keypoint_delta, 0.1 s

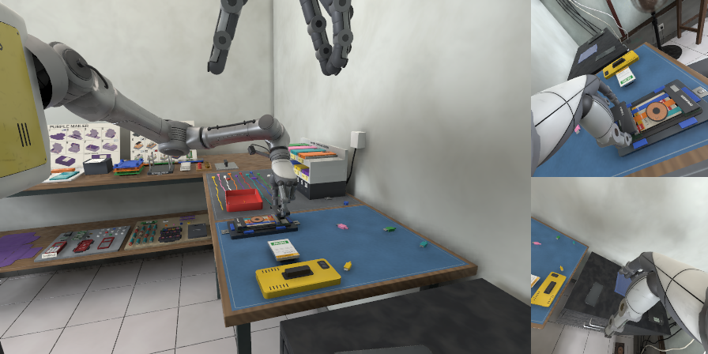R 10 -45 314, 0 100 0, 100 0 4, 104, tips 9 -10 133, 25 112 135, 7 113 135, -11 113 131. L 36 303 782, -8 100 -4, -30 2 95, 42, tips 12 -11 134, 16 -90 135, 7 -48 68, -11 -47 60. Base. Camera 364, 0 25 97, 100 2 0

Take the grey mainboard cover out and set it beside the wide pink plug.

R500500500500500500500500500 L523500502503499486494499514t500471495i503528495m500500500r500500500 B500500500
